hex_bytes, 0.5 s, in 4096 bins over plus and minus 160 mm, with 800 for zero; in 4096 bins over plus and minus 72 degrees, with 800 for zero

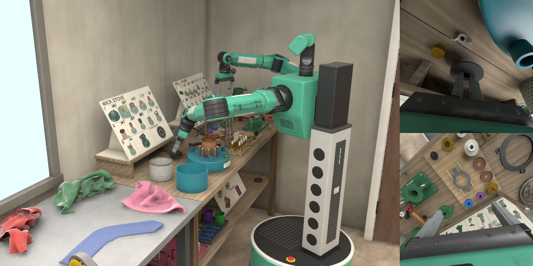R 149 527 2497, 0 100 0, -76 0 -65, 110. L -130 735 2055, -43 90 1, -2 0 -100, 13. Base. Camera 1570, 0 30 95, 100 0 0

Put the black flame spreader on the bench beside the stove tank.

7FF80080180080080000074D8CC28A88E86F9B5FFF800800800
